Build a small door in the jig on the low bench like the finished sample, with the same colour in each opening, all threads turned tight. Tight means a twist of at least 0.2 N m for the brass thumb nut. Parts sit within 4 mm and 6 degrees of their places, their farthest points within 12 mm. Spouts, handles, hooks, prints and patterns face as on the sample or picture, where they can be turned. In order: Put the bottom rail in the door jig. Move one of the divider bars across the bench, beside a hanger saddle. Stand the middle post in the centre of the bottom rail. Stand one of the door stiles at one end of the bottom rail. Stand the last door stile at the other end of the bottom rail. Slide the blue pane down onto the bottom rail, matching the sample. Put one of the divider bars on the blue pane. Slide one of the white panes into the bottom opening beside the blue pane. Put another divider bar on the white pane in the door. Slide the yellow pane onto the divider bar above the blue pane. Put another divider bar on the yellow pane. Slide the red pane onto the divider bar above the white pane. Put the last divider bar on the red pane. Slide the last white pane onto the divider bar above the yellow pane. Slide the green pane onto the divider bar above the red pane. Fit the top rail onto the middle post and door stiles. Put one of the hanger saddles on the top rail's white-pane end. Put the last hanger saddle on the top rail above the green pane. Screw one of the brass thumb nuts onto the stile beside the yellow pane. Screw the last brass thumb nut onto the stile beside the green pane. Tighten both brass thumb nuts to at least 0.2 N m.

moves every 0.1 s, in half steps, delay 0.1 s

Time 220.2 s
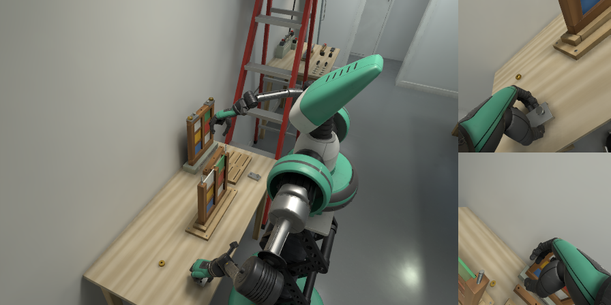C538 R500706551481597488402482513037t515521625i524573626m506573625r490541566l479539560e613662582 L490787408499600499590500456032t515478624i523432625m506431624r490457556l478459551e529674345

R500584571501496506500
R499588564503500505500
R498588561504502505500
R498590556504504505500
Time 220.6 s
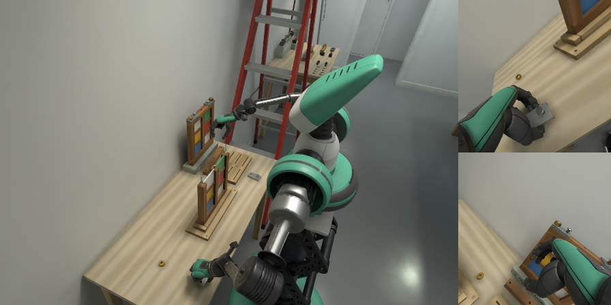C538 R500723567477596488403478510037t515521625i524573626m506573625r490541566l479539560e617666582 L490787408499600499590500456032t515478624i523432625m506431624r490457556l478459551e529674345

R496594553504506503500e478520500
R494596549505508502500e469524499
R494594549507510501500
R494596547508512498500
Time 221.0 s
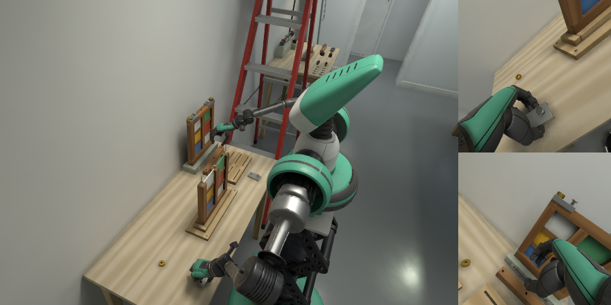C538 R499744580474596492404475512037t515521625i524573626m506573625r490541566l479539560e612670581 L490787408499600499590500456032t515478624i523432625m506431624r490457556l478459551e529674345

R488594545508518498500
R482590542509524496500
R480582538510528493500
R483560530508524494500
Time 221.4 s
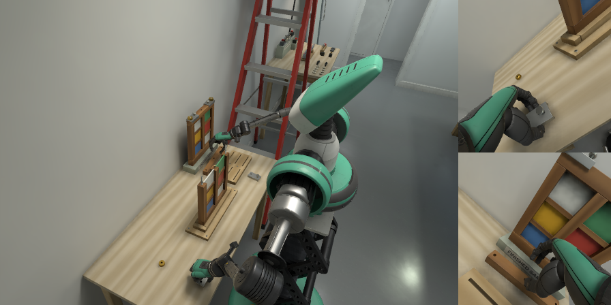C538 R497767591476597502406477524037t515521625i524573626m506573625r490541566l479539560e603687577 L490787408499600499590500456032t515478624i523432625m506431624r490457556l478459551e528674345

R488540521506520495500
R492518511
R496504502502504499500
Lt501480495
